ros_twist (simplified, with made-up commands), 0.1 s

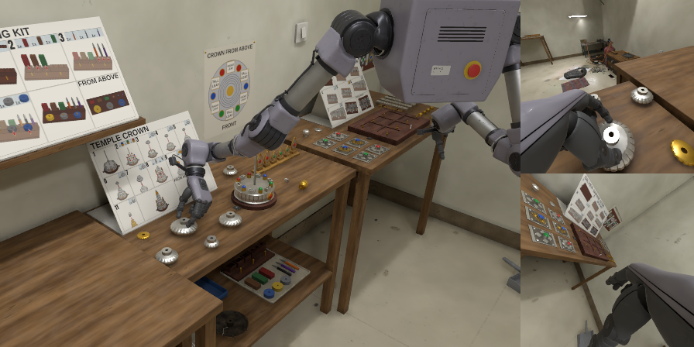R 308 -283 188, 12 -38 -92, 92 -30 25, 96, tips 15 -12 123, 26 105 124, 5 106 125, -16 106 122, -40 102 103. L 171 648 42, -20 45 -87, 84 53 8, 27, tips 15 -17 125, 23 -76 126, 5 -43 74, -11 -40 66, -27 -38 59. Base. Camera -1170 741 888, 87 -21 -45, -21 -98 5

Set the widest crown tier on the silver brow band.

right_twist: {linear: {x: 0.000, y: 0.000, z: 0.000}, angular: {x: 0.00, y: 0.00, z: 0.00}}
right_gripper: {position: 0.096}
right_thumb: {thumb_x: 0.000, thumb_y: 0.000, thumb_z: 0.000}
right_index: {index_x: 0.000, index_y: 0.000, index_z: 0.000}
right_middle: {middle_x: 0.000, middle_y: 0.000, middle_z: 0.000}
right_ring: {ring_x: 0.000, ring_y: 0.000, ring_z: 0.000}
right_little: {little_x: 0.000, little_y: 0.000, little_z: 0.000}
left_twist: {linear: {x: -0.004, y: 0.001, z: -0.009}, angular: {x: 0.00, y: 0.00, z: 0.00}}
left_gripper: {position: 0.027}
left_thumb: {thumb_x: 0.000, thumb_y: 0.000, thumb_z: 0.000}
left_index: {index_x: 0.000, index_y: 0.000, index_z: 0.000}
left_middle: {middle_x: 0.000, middle_y: 0.000, middle_z: 0.000}
left_ring: {ring_x: 0.000, ring_y: 0.000, ring_z: 0.000}
left_little: {little_x: 0.000, little_y: 0.000, little_z: 0.000}
cmd_vel: {linear: {x: 0.000, y: 0.000}, angular: {z: 0.00}}
